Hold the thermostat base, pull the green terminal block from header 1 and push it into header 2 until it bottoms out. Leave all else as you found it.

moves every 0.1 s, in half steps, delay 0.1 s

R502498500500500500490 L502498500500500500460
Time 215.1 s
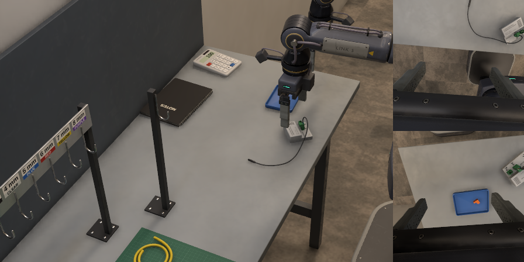C539 R574780672500600500454500411110e650711691 L545759582500600500547500588110e621707562

R500502498496504498500 L505502508500504500460
R497506492491510493500 L509506519500510500460
R491512485485514489500 L511512533500516500500
R484518479479520484500 L513518545500522500460
R480522474477522482500 L516526557500526500460
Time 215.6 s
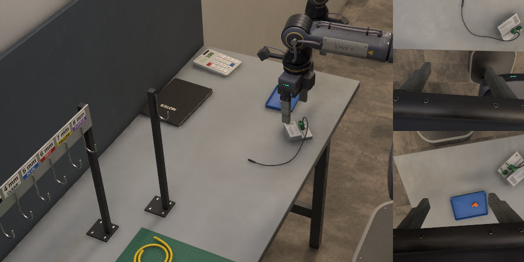C539 R572782670506600492447496415100e646713691 L547761587500600500554500584085e621707562

R476524472477524484500 L519530564500526500467
R474526470477524484500 L521532566500524500500
R474528468475524482500 L521532568500526500500
R474528468475522482500 L521534568502526500500
R476526468475522484500 L519536564502524500500
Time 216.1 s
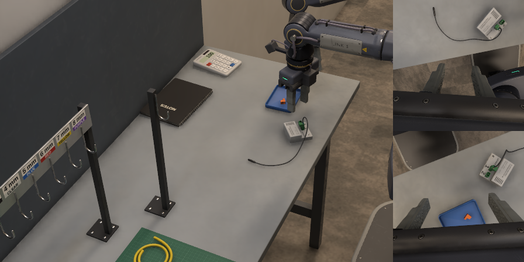C539 R564790661518592466427490432100e631723692 L551771605500600500574500567044e618707564

R476526468477524484500 L519536564500524500500
R476528468475524482500 L519538564500526502500
R476530468475524482500 L519542564500526502500
R478528468475524484500 L517544560502526500500
R480528468477524484500 L518546556502526500500
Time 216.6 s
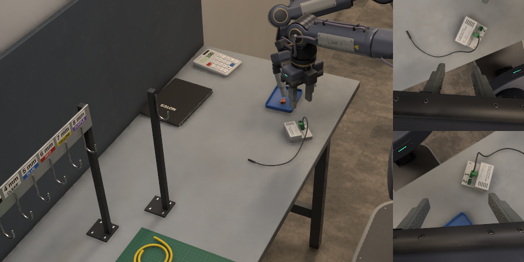C539 R558797653522579443413490452100e621734695 L556782621500600500587500549044e612708569

R482530469477524484500 L518550554500526500500
R486528471477522484500 L514550545500524500500
R490526473475522482500 L511548535500524500500
R496522476477522484500 L508542525500524500500
R497516482481520486500 L507536515500520500500
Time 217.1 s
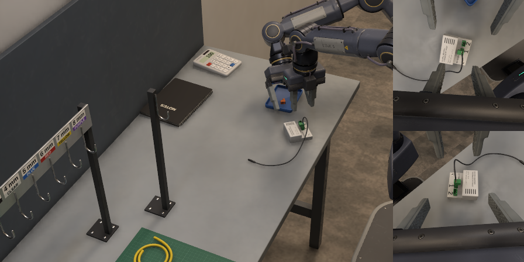C539 R554805645519562424404496473100e616743699 L559795632500600499596500527044e605709575

R501512486487514491500 L505528508502516500500
R503508492491508493500 L502518502502510500500
R502504494494506498500 L502510500
hold
R502498500500500500500
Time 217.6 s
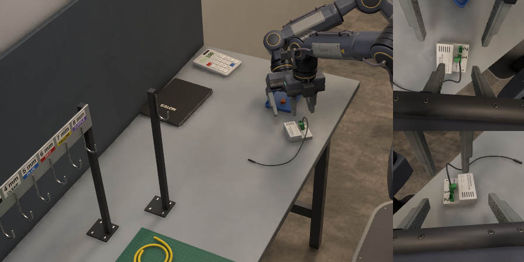C539 R554807643516554418402500481100e616744701 L559800633500600500598500520044e603710576

L502498500
hold
hold
hold
R504496500 L504496500
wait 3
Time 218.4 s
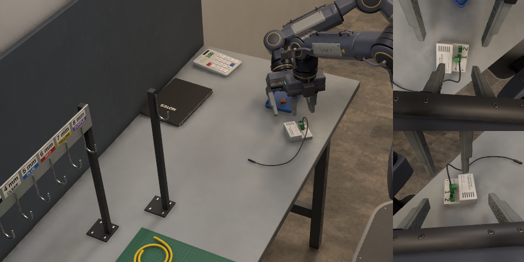C539 R554807643516554418402500480100e616744701 L559800633500600500598500520044e603710576

R505506490500500500490 L500510498500500500490
R506516480 L500522496500500500478
R506524472 L500536496
R506528468 L500542498
R506526470 L502538498
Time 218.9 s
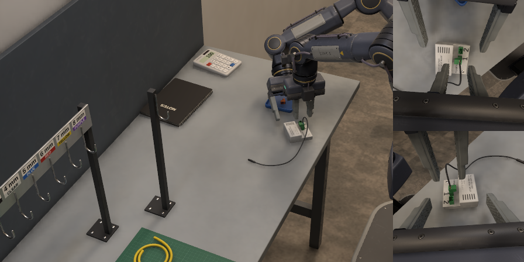C539 R555810640517554418402500480090e615745700 L559804633500600500598500520024e601710577

R506522474 L502530500500500502500
R505514484 L502518500
R505508490 L502512500
hold
R502500498
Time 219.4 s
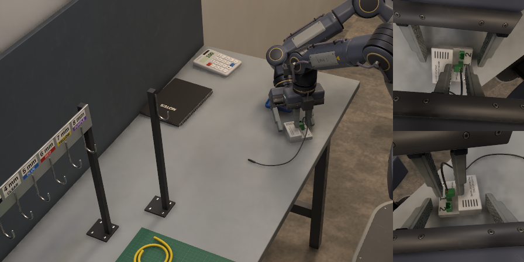C539 R555815634517554418402500480090e613747698 L559811632500600500598500520022e599712579

hold
R502498500500500500468
hold
hold
hold
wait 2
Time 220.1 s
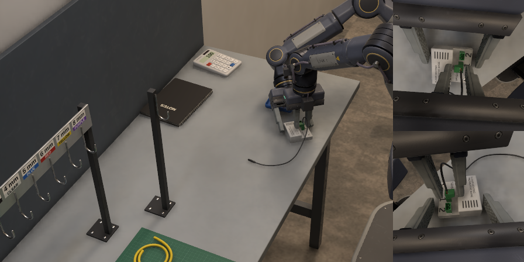C539 R555815634517554418402500480070e613747698 L559812632500600500598500520022e599712579

hold
hold
R502502500
R502504500
R502506500
hold
hold
hold
L502498500500500500478
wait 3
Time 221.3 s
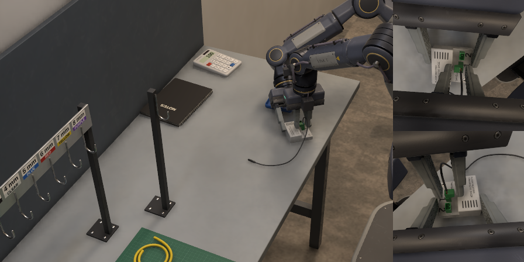C539 R555815634517554418402500480069e613747698 L559812632500600500598500520015e599712579

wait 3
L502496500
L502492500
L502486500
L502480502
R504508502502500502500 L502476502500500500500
